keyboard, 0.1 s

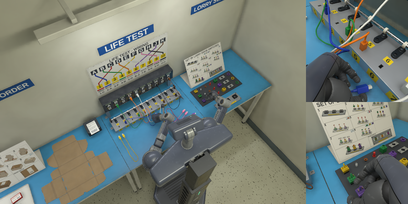R 381 1680 1116, -61 76 21, 32 0 95, 12, tips 15 28 124, 15 66 125, 7 43 74, -10 40 66, -21 39 60. L -52 1812 1035, 4 77 64, 97 -18 16, 12, tips 15 -28 124, 15 -66 125, 7 -43 74, -10 -40 66, -21 -40 59. Base. Camera 1855, -4 84 54, 100 5 0

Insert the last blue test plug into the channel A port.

R> x1 L> a2 w1 l4
